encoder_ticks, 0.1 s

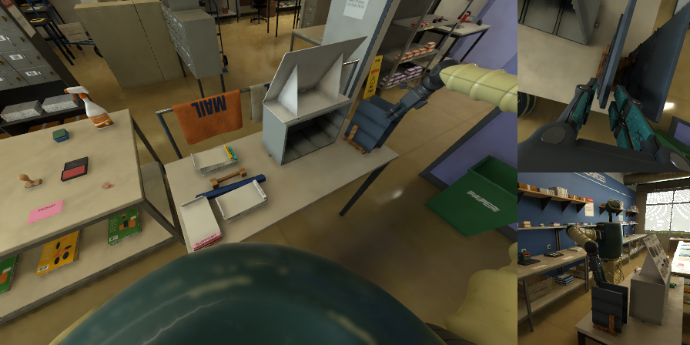R joints 108 48 57 59 -59 -64 -34, 961 -535 265, 25 19 -95, 60 -80 0, 30. Torso joints 763. Base. Head 8 51. Camera 126 9 765, 62 9 -78, 14 -99 0
3272,2595,2691,2720,1376,1318,1657,30,763,0,0,2048,2136,2633

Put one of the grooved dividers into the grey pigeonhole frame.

3255,2589,2695,2713,1376,1331,1655,30,763,0,0,2048,2138,2633
